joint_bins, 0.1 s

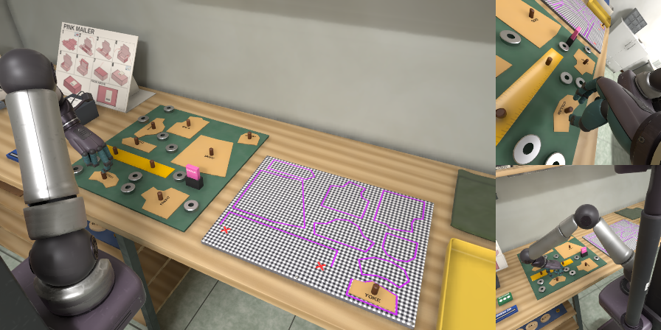R joints -45 38 8 84 -25 91 152, 400 282 63, -1 0 -100, -4 -100 0, 31, tips 15 24 124, 24 69 125, 6 70 125, -10 40 66, -22 39 59. Torso joints 563. Base. Camera -182 -523 746, 70 36 -61, 45 -89 -1

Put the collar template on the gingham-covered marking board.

128 128 128 128 128 128 128 83 128 128 128 128 128 128 128 128 128 128 128 128 128 128 128 128 128 128 128
